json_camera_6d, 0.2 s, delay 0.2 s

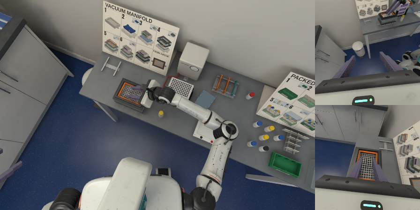R -134 -66 1080, -68 -9 73, 39 -88 26, 38. L -619 222 862, 35 -41 84, 87 47 -13, 95. Base. Camera 1136, 0 -27 -96
{"right": {"position": [-0.134, -0.066, 1.080], "rotation": [-0.623, -0.461, -0.632, 0.393, -0.883, 0.257], "gripper": 0.038}, "left": {"position": [-0.619, 0.222, 0.862], "rotation": [0.341, -0.784, -0.519, 0.874, 0.468, -0.133], "gripper": 0.095}, "base": [0.000, 0.000, 0.000]}

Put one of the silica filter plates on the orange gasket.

{"right": {"position": [-0.082, -0.076, 1.053], "rotation": [-0.617, -0.463, -0.636, 0.395, -0.882, 0.258], "gripper": 0.061}, "left": {"position": [-0.619, 0.223, 0.862], "rotation": [0.341, -0.784, -0.519, 0.874, 0.468, -0.133], "gripper": 0.095}, "base": [0.000, 0.000, 0.000]}
